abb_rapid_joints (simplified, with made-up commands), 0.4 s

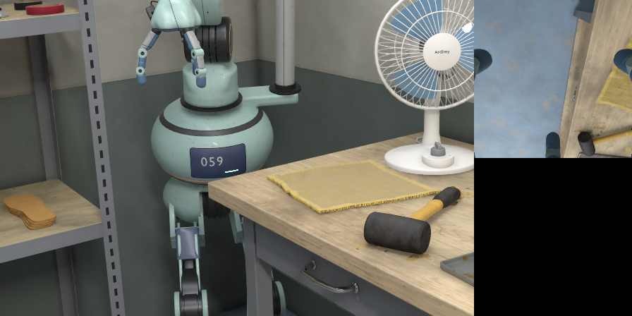R joints 12 14 84 2 72 -102, 483 -102 1068, 0 0 -100, 2 100 0, 129, tips 0 -72 147, 63 36 147, -63 36 147. Torso joints 220. Camera 1977 -165 1337, -95 11 -28, 12 99 -5
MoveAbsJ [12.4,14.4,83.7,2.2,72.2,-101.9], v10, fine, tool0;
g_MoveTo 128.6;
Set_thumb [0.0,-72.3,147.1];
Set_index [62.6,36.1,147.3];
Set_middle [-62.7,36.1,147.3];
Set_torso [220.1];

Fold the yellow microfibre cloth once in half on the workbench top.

MoveAbsJ [5.9,9.8,96.1,1.0,63.6,-89.3], v200, fine, tool0;
g_MoveTo 102.1;
Set_thumb [0.0,-62.7,146.4];
Set_index [48.3,27.7,146.6];
Set_middle [-48.3,27.7,146.6];
